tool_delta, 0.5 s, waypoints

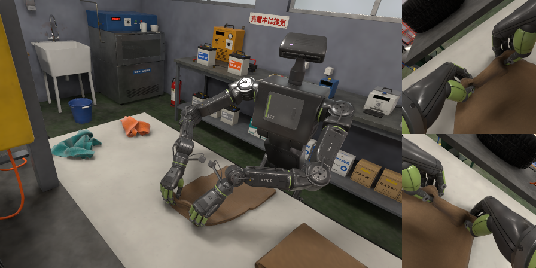R -44 731 771, 15 98 -12, -58 -1 -81, 4, tips 15 44 121, 15 63 125, 3 62 124, -13 58 122, -27 59 109. L 46 732 690, -13 98 14, 79 1 62, 4, tips 19 -44 121, 25 -64 126, 5 -62 124, -13 -57 122, -27 -59 109. Base. Camera 1549, 4 47 88, 100 -8 0

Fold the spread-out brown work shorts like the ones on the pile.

R501491488500500501496t506532481i505474489m501489496r500499499l500499500 L502509488501499499496t502467480i495525490m500511496r500501500l500500500 B500500500
